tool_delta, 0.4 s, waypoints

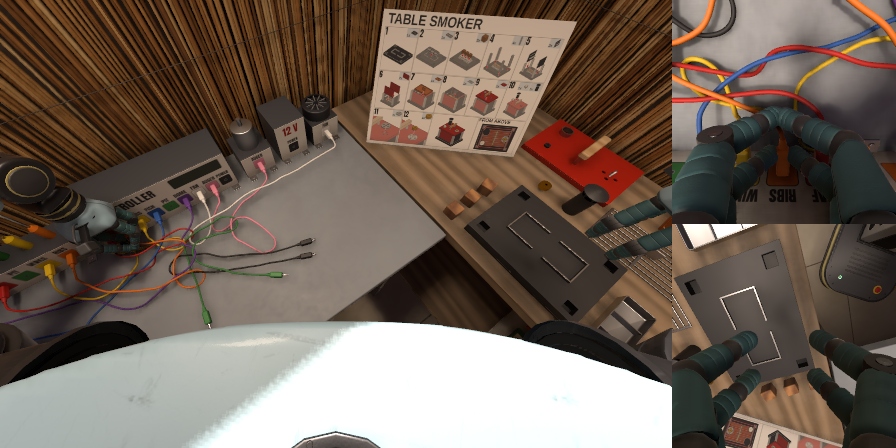R 421 330 146, 0 100 0, -95 0 -30, 40, tips 18 -28 131, 19 28 131, -19 28 131, -19 -29 131. L -462 503 213, 1 100 -2, -83 0 -56, 0, tips 18 1 129, 19 -7 132, -19 -11 130, -19 9 129. Base. Head 0 63. Camera 543, 0 89 45, 100 0 0

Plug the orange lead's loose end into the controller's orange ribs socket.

R500500500500500500501t500500500i500500500m500499500r500499500 L503499488500500500542t500527502i500475499m500480502r500522502 B500500500
